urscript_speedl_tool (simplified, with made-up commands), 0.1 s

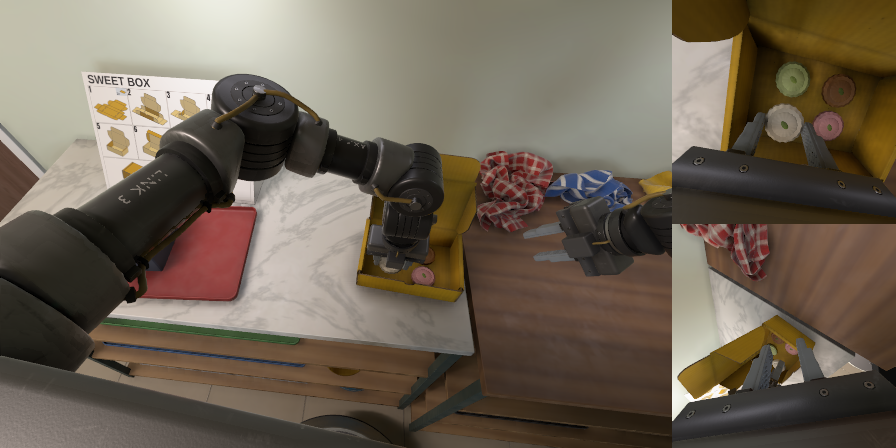R 364 493 326, -32 85 41, 41 52 -75, 34. L 121 618 365, 3 98 17, 98 0 -20, 52. Base. Head 11 53. Camera 674, 0 80 60, 100 0 0

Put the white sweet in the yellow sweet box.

right: speedl(in_tool([0.000, 0.000, 0.000, 0.00, 0.00, 0.00]), a=5)
right: rq_move(177)
left: speedl(in_tool([-0.015, 0.002, 0.089, 0.00, 0.00, 0.00]), a=5)
left: rq_move(153)
set_base([0.000, 0.000, 0.00])
set_head([0.00, 0.00])
